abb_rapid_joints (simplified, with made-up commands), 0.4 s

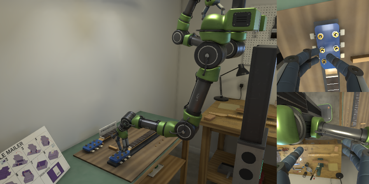R joints 14 93 114 9 104 -9, 220 -275 1747, -17 4 -98, 99 0 -17, 90, tips 0 -54 146, 12 53 147, -12 53 147. L joints 3 7 85 14 -53 157, 576 223 957, 1 0 -100, 97 -26 1, 14, tips 0 16 146, 12 -15 147, -12 -15 147. Torso joints 836. Base. Camera -177 1191 1672, 53 -81 -27, -84 -55 1
T_ROB_R: MoveAbsJ [14.2,92.8,114.2,9.3,103.7,-8.7], v10, fine, tool0;
T_ROB_R: g_MoveTo 89.9;
T_ROB_R: Set_thumb [0.0,-54.0,145.8];
T_ROB_R: Set_index [11.5,53.0,146.8];
T_ROB_R: Set_middle [-11.5,53.0,146.8];
T_ROB_L: MoveAbsJ [3.0,6.7,84.7,14.5,-53.2,157.3], v10, fine, tool0;
T_ROB_L: g_MoveTo 14.2;
T_ROB_L: Set_thumb [0.0,16.1,145.6];
T_ROB_L: Set_index [11.5,-15.4,146.9];
T_ROB_L: Set_middle [-11.5,-15.1,146.9];
Set_torso [835.6];
Set_base [0.0,0.0,0.0];

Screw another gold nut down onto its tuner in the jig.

T_ROB_R: MoveAbsJ [14.3,92.7,114.1,9.4,103.9,-8.7], v20, fine, tool0;
T_ROB_R: g_MoveTo 90.1;
T_ROB_R: Set_thumb [0.0,-54.3,145.8];
T_ROB_R: Set_index [11.5,52.6,146.8];
T_ROB_R: Set_middle [-11.5,52.6,146.8];
T_ROB_L: MoveAbsJ [2.1,6.8,81.8,10.4,-49.2,163.6], v50, fine, tool0;
T_ROB_L: g_MoveTo 12.3;
T_ROB_L: Set_thumb [0.0,15.1,145.6];
T_ROB_L: Set_index [11.5,-15.2,146.9];
T_ROB_L: Set_middle [-11.5,-14.1,146.9];
Set_base [-0.2,-0.3,0.0];
